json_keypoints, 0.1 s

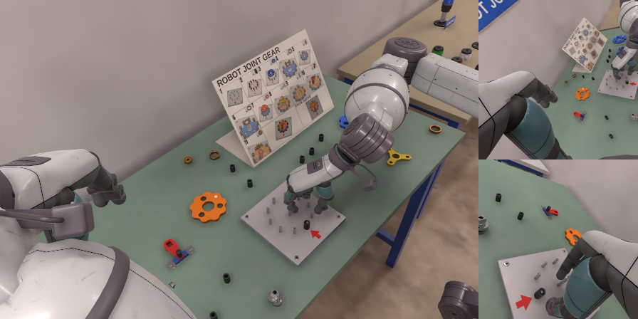R 601 119 81, 1 -1 -100, 90 44 0, 22, tips 22 29 153, 22 88 154, 9 55 87. L 669 561 478, 0 0 -100, -61 79 0, 119, tips 21 14 152, 30 -130 154, 6 -130 154. Base. Camera 380 644 820, 45 -56 -70, -83 -55 -9
{"right": {"points": [599.5, 119.6, 201.0, 581.8, 109.5, 80.9, 619.4, 127.9, 81.1], "thumb": [21.7, 28.9, 153.1], "index": [22.2, 87.6, 154.5], "middle": [8.6, 54.7, 87.0]}, "left": {"points": [669.0, 560.7, 598.2, 626.4, 616.0, 478.4, 711.8, 506.3, 478.0], "thumb": [21.4, 13.5, 151.9], "index": [29.9, -129.6, 153.6], "middle": [5.8, -130.1, 154.5]}, "base": [0.0, 0.0, 0.000]}

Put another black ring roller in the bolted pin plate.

{"right": {"points": [623.5, 75.7, 216.4, 606.1, 66.1, 96.4, 641.7, 84.0, 96.4], "thumb": [21.5, 29.9, 153.2], "index": [22.3, 86.1, 154.5], "middle": [8.6, 54.4, 90.5]}, "left": {"points": [669.2, 559.6, 598.7, 626.6, 615.0, 478.9, 712.0, 505.3, 478.5]}, "base": [-0.2, 0.0, 0.000]}
